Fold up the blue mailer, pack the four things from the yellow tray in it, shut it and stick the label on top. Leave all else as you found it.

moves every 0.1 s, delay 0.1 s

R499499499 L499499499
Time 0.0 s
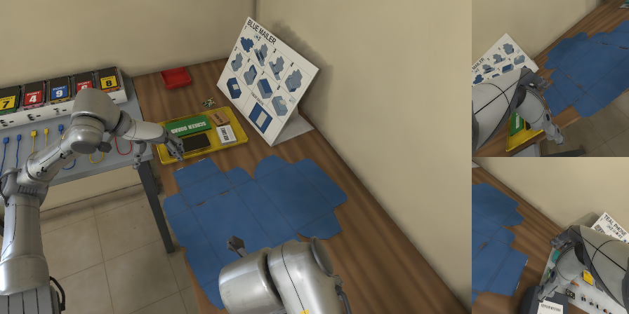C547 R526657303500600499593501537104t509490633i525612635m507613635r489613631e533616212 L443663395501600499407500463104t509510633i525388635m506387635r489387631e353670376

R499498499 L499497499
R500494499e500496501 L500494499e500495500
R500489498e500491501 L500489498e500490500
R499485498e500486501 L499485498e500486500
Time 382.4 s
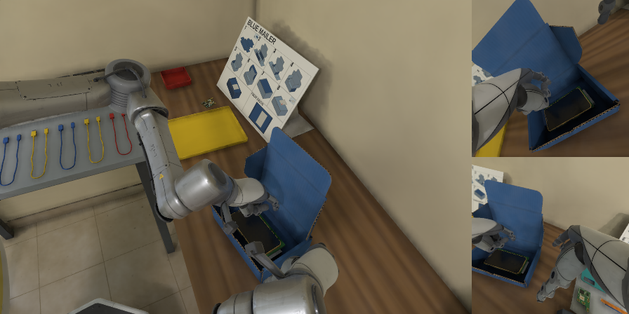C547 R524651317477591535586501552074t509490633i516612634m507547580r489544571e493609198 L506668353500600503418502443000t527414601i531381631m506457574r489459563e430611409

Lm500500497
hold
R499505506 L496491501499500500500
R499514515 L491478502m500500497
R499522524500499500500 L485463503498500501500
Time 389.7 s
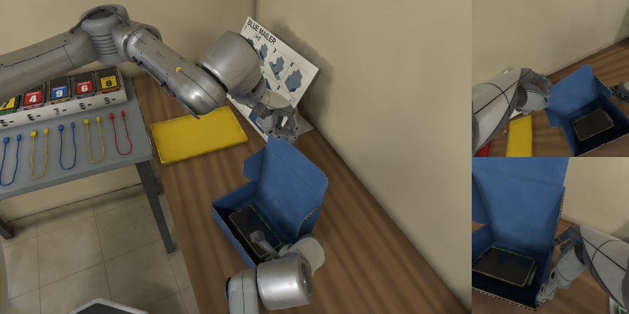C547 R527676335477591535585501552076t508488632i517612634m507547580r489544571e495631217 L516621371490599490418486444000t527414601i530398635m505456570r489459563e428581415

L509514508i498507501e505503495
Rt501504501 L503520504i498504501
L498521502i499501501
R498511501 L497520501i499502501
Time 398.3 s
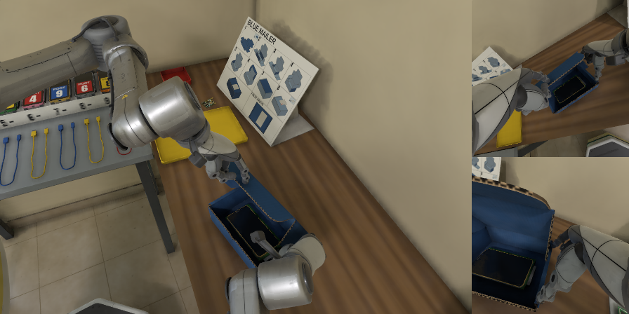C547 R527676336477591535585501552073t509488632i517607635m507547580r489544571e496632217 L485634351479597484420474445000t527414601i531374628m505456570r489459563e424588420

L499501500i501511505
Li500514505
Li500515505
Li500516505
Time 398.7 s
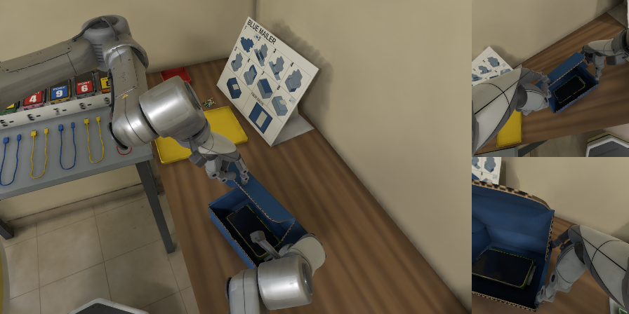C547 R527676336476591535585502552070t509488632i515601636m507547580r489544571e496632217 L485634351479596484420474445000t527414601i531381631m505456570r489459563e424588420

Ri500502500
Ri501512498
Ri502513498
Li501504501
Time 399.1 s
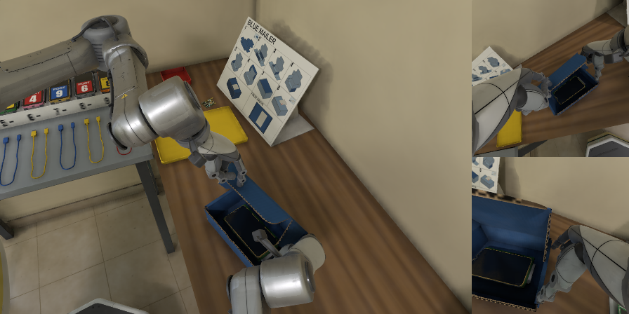C547 R526677335474591533585505552074t509488632i516609635m507547580r489544571e496631218 L485634351479596484420474446000t527414601i531387633m505456570r489459563e424588420

hold
Li501503501
Li501502501
Li501501500
Li501500500
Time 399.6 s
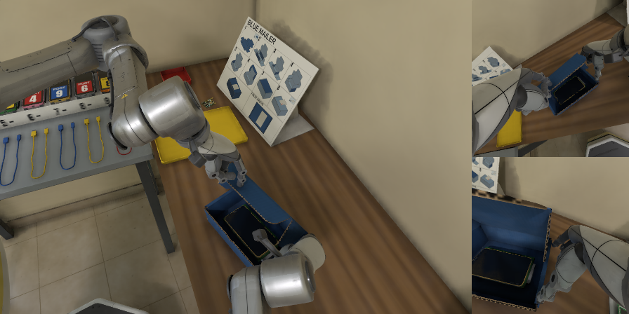C547 R526677335474591533585505552074t509488632i517610635m507547580r489544571e496631218 L485634351479596484420474446000t527414601i531385632m505456570r489459563e424588420

Li501500500
hold
Li501501500
Li501501501
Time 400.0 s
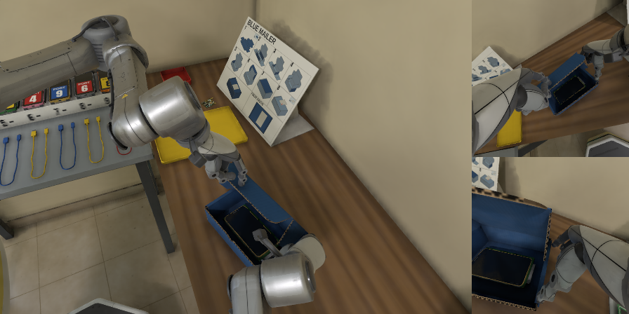C547 R527677335474591533585505552074t509489632i517610635m507547580r489544571e496631218 L485634351479596484420474446000t527414601i531383631m505456570r489459563e424588420

Li501501501
Li501502501
Li501503501
hold
hold
hold
Li502504501
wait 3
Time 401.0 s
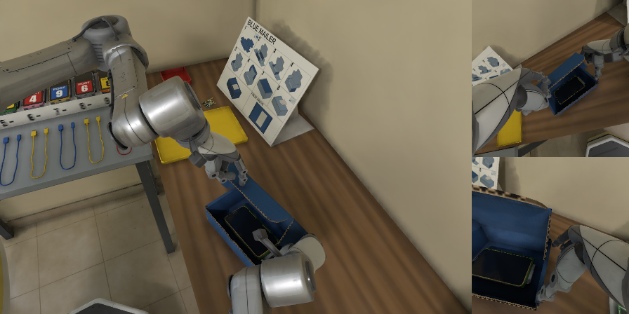C547 R527677335474591533585505552073t509489632i517610635m507547580r489544571e496631218 L485634351479596484420473446000t527414601i531381631m505456570r489459563e424588420

Li501504501
hold
hold
Li501504502
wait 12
Li501503501
hold
hold
hold
hold
hold
hold
Li502504501
hold
hold
hold
Li501503501
hold
hold
hold
hold
Li501503501
hold
hold
hold
hold
hold
hold
hold
Li501503502
hold
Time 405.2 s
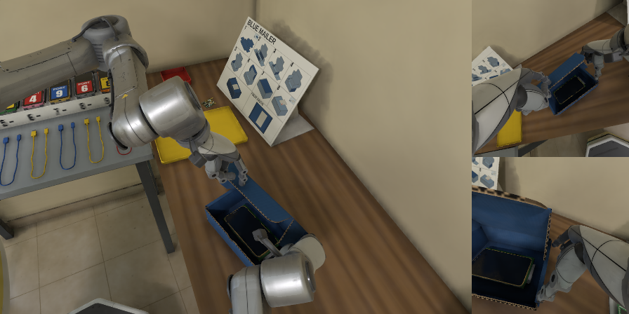C547 R527677335474591533585505552073t509489632i517610635m507547580r489544571e496631218 L485634351479596484420473446000t527414601i531381631m505456570r489459563e424588420

hold
Li501503501
Li501502500
hold
Li501503501
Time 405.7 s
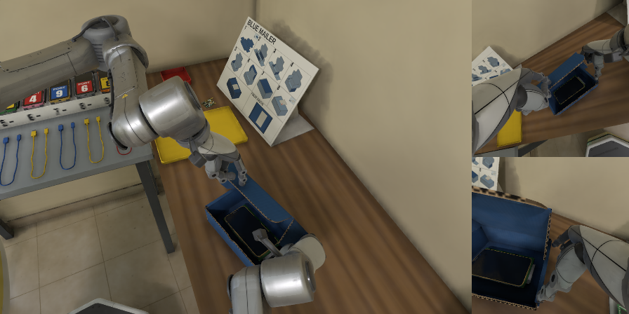C547 R527677335474591533585505552073t509489632i517610635m507547580r489544571e496631218 L485634351479596484420473446000t527414601i531380631m505456570r489459563e424588420

Li501504502
Li501505502
hold
hold
hold
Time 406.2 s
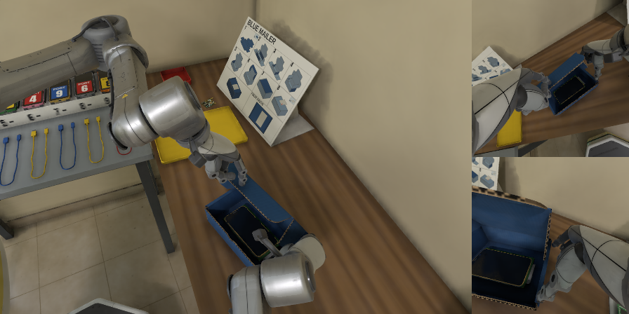C547 R526677335474591533585505552074t509489632i517610635m507547580r489544571e496631218 L485634351479596484420474446000t527414601i531382631m505456570r489459563e424588420

hold
hold
hold
Li502504501
hold
hold
hold
Li501503501
hold
hold
hold
Li501503501
hold
hold
Li501503501
hold
hold
Li501503501
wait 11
Li500503501
hold
hold
hold
hold
hold
Li501504502
hold
hold
hold
Li502504501
hold
hold
hold
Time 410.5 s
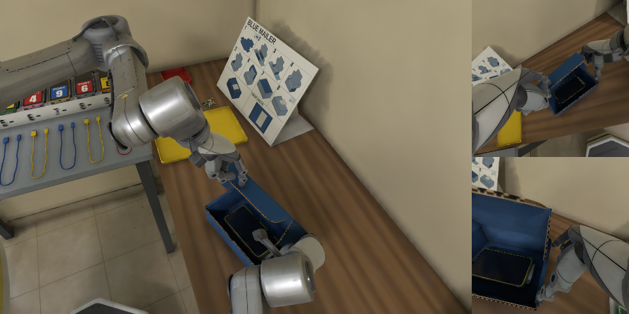C547 R526677335474591533585505552073t509489632i517610635m507547580r489544571e496631218 L485634351479596484420473446000t527414601i531381631m505456570r489459563e424588420

hold
hold
Li501503501
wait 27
Li500503501
hold
hold
hold
hold
Li501503501
hold
hold
hold
hold
Li502504502
hold
hold
hold
Li501503501
hold
hold
hold
hold
hold
Li501503500
hold
hold
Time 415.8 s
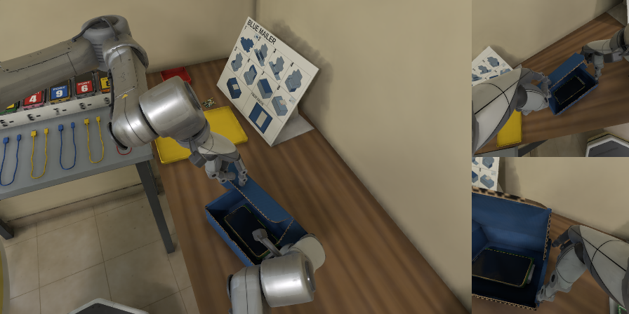C547 R526677335474591533585505552073t509489632i517610635m507547580r489544571e496631218 L485634351479596484420473446000t527414601i531381631m505456570r489459563e424588420

hold
Li501505502
hold
hold
Li501504502
hold
hold
hold
hold
Li501503501
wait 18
Li501504501
hold
hold
hold
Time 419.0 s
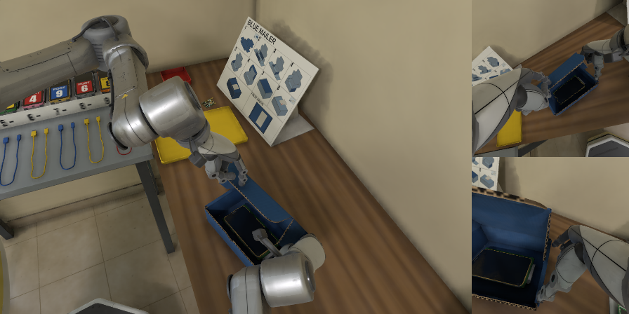C547 R526677335474591533585505552073t509489632i517610635m507547580r489544571e496631218 L485634351479596484420473446000t527414601i531381631m505456570r489459563e424588420

Li501503501
hold
hold
hold
hold
hold
Li501503501
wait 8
Li501503502
hold
hold
Li501502501
Li501503501
hold
hold
hold
Li501503500
hold
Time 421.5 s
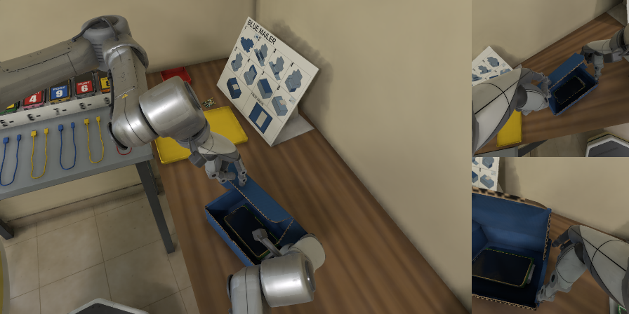C547 R526677335474591533585505552073t509489632i517610635m507547580r489544571e496631218 L485634351479596484420473446000t527414601i531381631m505456570r489459563e424588420

Li501502500
Li501503501
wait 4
Li501504502
L503498502499499500500
L510491507500496500500
